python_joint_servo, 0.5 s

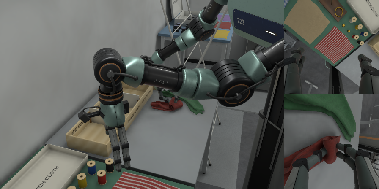R joints -14 41 62 62 -90 -161, 165 -465 44, -43 41 -81, -57 56 59, 22, tips 0 -20 146, 12 19 147, -12 19 147. L joints 45 -17 64 -13 -109 98, 613 96 312, 0 0 -100, 0 -100 0, 126, tips 0 75 145, 12 -74 147, -12 -74 147. Torso joints 940. Base. Camera 733 662 800, -29 -82 -50, -94 34 -1
right.servo_j([-0.250, 0.709, 1.089, 1.089, -1.573, -2.809])
right.gripper.move(0.022)
right.move_thumb(0.000, -0.020, 0.146)
right.move_index(0.012, 0.019, 0.147)
right.move_middle(-0.012, 0.019, 0.147)
left.servo_j([0.777, -0.292, 1.115, -0.219, -1.907, 1.706])
left.gripper.move(0.126)
left.move_thumb(0.000, 0.075, 0.145)
left.move_index(0.012, -0.074, 0.147)
left.move_middle(-0.012, -0.074, 0.147)
torso.move(0.940)
base.move(0.000, 0.000, 0.000)

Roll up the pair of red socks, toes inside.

right.servo_j([-0.399, 0.765, 1.300, 1.086, -1.397, -2.703])
right.gripper.move(0.025)
right.move_thumb(0.000, -0.022, 0.146)
right.move_index(0.012, 0.020, 0.147)
right.move_middle(-0.012, 0.021, 0.147)
